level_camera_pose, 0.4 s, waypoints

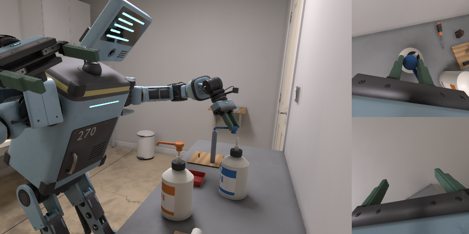R -174 14 402, 91 12 -38, -40 39 -83, 110. L 259 252 1019, 43 79 -44, -73 1 -69, 32. Base. Camera 1329, 1 21 98, 100 -4 0
R456504350591512462460539417110 L565563505543579456427501431032 B500500500

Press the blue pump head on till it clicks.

L567561496534579450417500444022
